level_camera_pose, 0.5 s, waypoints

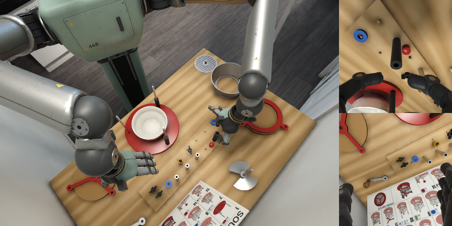R -160 589 87, 0 100 0, 93 0 37, 126, tips 0 -75 145, 23 74 147, 0 74 147, -23 74 147. L 141 758 273, -26 97 -1, 4 0 -100, 32, tips 0 26 129, 23 -103 129, 0 -24 130, -23 -102 129. Base. Camera 873, -6 90 43, 100 7 0
R460647272500600500593500537126t500500500i500500500m500500500r500500500 L535690318474597499504500400032t500500500i500500500m500500500r500500500 B500500500

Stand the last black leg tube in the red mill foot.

L535699318474597499504500400032t500500499
